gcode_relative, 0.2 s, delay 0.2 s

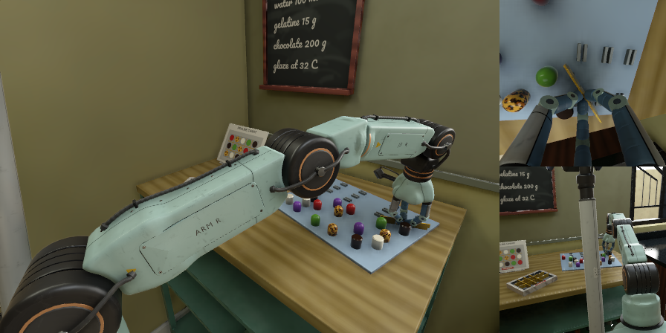R 679 -207 31, 18 7 -98, 80 -60 10, 3, tips 0 -8 147, 9 6 147, -8 4 146. Base. Camera -34 -344 454, 64 67 -39, 71 -70 -3

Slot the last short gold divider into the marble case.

G91 G1 X0.2 Y-0.1 Z12.6 A0.0 B0.0 C0.0 S0.0
M100 (middle) -0.1 0.6 1.0
